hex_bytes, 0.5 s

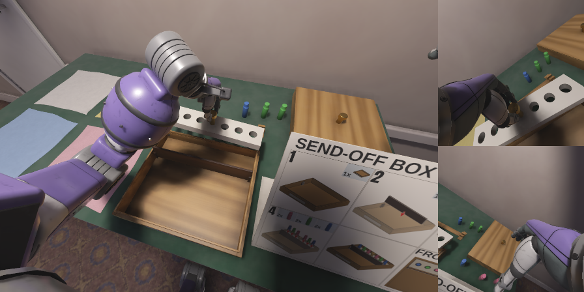R 306 121 195, 0 100 0, 31 0 95, 96, tips 15 -12 123, 21 106 124, 4 106 125, -13 107 122. L -22 337 349, 0 100 1, -30 1 -96, 16, tips 15 -29 124, 24 -62 126, 7 -58 125, -10 -43 56. Base. Head 18 55. Camera 1264, 0 82 57, 100 0 0

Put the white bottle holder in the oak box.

8008008008008008000008008008008008008008008008008008008007E6AAA8787FA80781FFCA8008008008008008007FA7F380D800800800800800800800800
